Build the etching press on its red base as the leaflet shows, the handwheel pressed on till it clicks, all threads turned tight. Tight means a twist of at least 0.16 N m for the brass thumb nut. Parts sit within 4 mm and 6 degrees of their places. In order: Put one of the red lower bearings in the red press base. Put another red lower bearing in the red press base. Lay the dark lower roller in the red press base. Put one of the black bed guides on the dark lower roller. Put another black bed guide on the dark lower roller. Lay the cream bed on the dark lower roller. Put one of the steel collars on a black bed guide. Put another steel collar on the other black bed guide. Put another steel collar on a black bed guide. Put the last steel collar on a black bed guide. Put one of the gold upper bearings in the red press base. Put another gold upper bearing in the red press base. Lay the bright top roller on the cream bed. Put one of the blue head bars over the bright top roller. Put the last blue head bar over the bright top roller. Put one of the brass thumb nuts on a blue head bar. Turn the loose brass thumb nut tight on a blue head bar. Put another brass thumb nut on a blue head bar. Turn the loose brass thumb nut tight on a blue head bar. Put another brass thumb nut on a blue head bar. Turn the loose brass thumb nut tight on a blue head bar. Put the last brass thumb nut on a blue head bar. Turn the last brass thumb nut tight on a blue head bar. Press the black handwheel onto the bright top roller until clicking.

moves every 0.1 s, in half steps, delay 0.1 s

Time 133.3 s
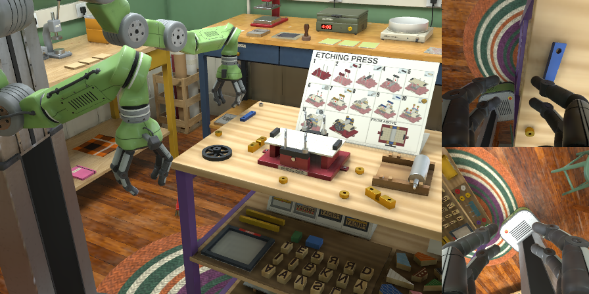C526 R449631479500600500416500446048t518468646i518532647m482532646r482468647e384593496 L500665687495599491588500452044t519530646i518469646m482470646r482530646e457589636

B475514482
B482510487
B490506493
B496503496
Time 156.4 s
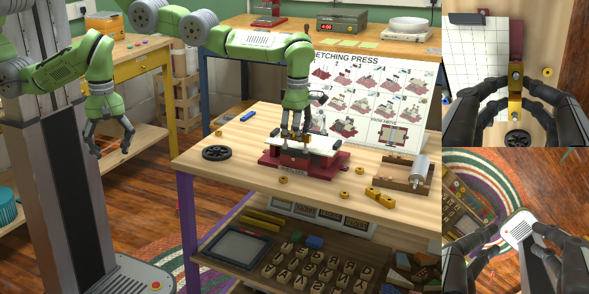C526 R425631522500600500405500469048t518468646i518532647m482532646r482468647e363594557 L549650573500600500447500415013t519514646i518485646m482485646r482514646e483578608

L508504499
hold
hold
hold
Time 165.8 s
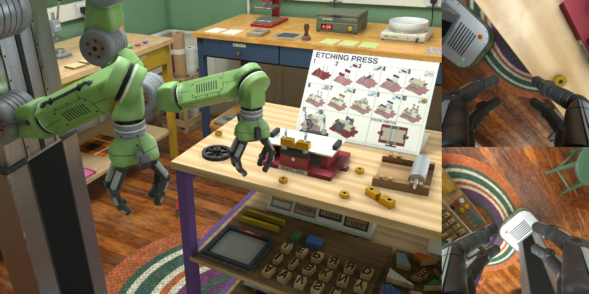C526 R454632459500600500411500455048t518468646i518532647m482532646r482468647e386594486 L517662548500600500595500532046t519531646i518469646m482469646r482531647e445613571

L502504506 B551492514
B554491515
B557491516
B560491517
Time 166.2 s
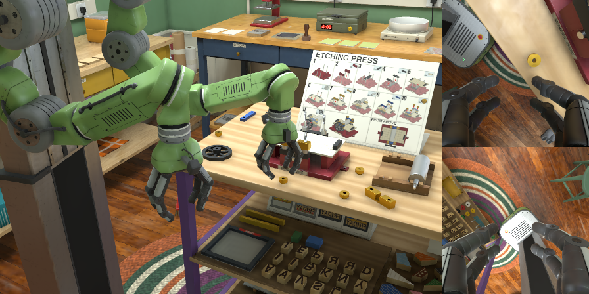C526 R474631452500600500412500452048t518468646i518532647m482532646r482468647e407594475 L533662543500600499593500536046t519531646i518469646m482469646r482531647e462613562

B562491517
B561490517
B560490517
B559491517
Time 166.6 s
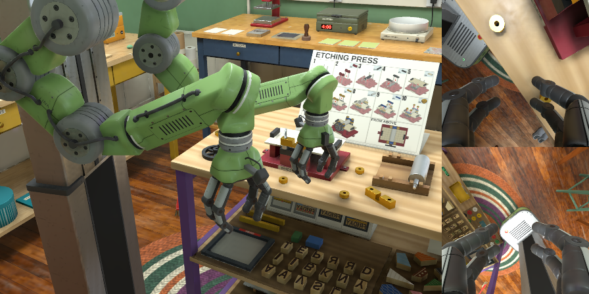C526 R505631441500600500415500447048t518468646i518532647m482532646r482468647e433594462 L559662535500600500591500541046t519531646i518469646m482469646r482531647e483613552

B557492516
B553492515
B549492514
B545492513
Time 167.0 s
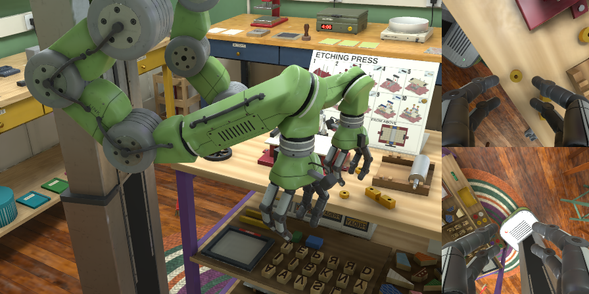C526 R530631434500600500418500443048t518468646i518532647m482532646r482468647e458594451 L579662531500600500589500546046t519531646i518469646m482469646r482531647e504613543

B540494511
B534496508
B528497507
B521497506
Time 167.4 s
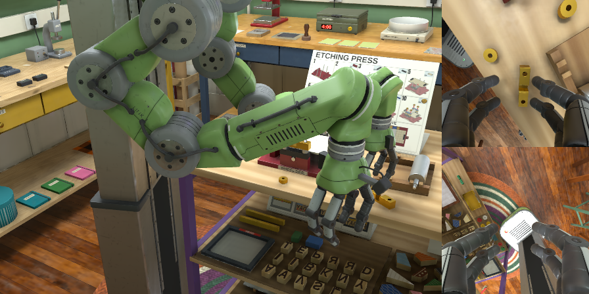C526 R549632429500600500420500440048t518468646i518532647m482532646r482468647e475594444 L594663528500600500587501548046t519531646i518469646m482469646r482531647e517613538

B514498504
hold
hold
hold
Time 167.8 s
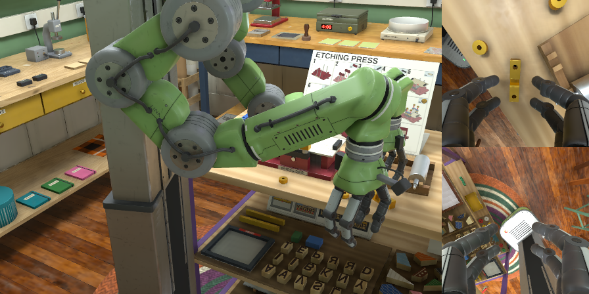C526 R554632428500600500420500439048t518468646i518532647m482532646r482468647e481594442 L599663527500600500587501549046t519531646i518469646m482469646r482531647e522613536

hold
hold
hold
hold
